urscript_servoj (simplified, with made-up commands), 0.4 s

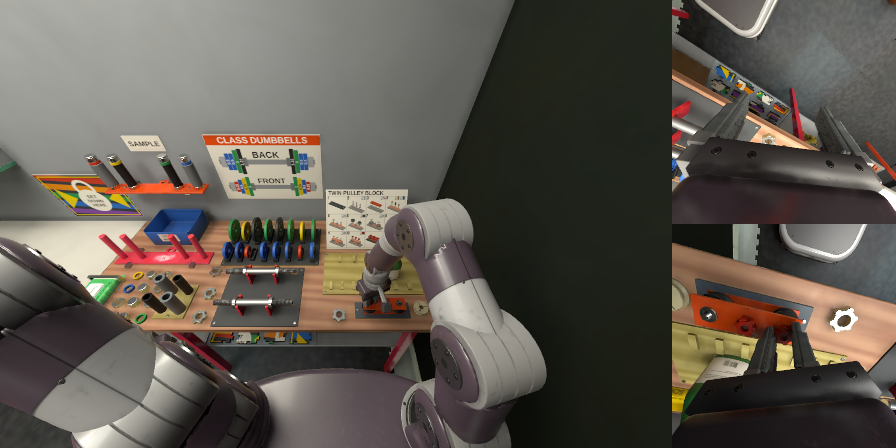R joints -13 18 38 104 -1 20 -10, 378 -116 826, 1 0 -100, -40 91 -1, 24. L joints 64 0 27 131 0 23 -39, 166 402 903, 0 -1 -100, -42 91 0, 94. Torso joints 655. Base. Camera 23 1 1535, 71 0 -70, 0 -100 0
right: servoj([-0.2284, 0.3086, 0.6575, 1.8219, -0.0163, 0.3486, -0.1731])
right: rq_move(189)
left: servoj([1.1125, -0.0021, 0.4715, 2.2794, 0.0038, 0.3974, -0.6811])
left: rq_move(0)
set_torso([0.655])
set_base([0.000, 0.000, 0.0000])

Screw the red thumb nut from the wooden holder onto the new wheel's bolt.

right: servoj([-0.2248, 0.3118, 0.6569, 1.8196, 0.0045, 0.3478, 0.6315])
right: rq_move(254)
set_base([0.000, 0.000, 0.0001])
